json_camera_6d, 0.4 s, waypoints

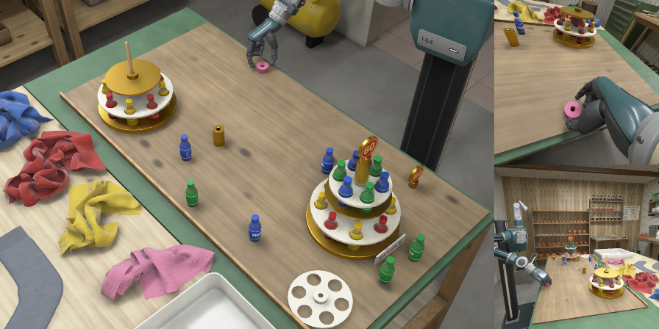R 47 -320 1862, 5 92 39, -99 10 -9, 30, tips 15 16 124, 15 78 126, 6 44 74, -10 40 66, -21 39 60. Base. Camera 1193, 0 -67 -74
{"arm": {"position": [0.047, -0.320, 1.862], "rotation": [0.121, 0.378, -0.918, -0.991, 0.097, -0.091], "gripper": 0.030, "thumb": [0.015, 0.016, 0.124], "index": [0.015, 0.078, 0.126], "middle": [0.006, 0.044, 0.074], "ring": [-0.010, 0.040, 0.066], "little": [-0.021, 0.039, 0.060]}, "base": [0.000, 0.000, 0.000]}

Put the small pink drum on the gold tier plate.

{"arm": {"position": [0.047, -0.315, 1.868], "rotation": [0.121, 0.379, -0.917, -0.991, 0.097, -0.090], "gripper": 0.021, "thumb": [0.015, 0.021, 0.124], "index": [0.015, 0.069, 0.126], "middle": [0.006, 0.044, 0.073], "ring": [-0.010, 0.040, 0.066], "little": [-0.021, 0.039, 0.060]}, "base": [0.000, 0.000, 0.000]}
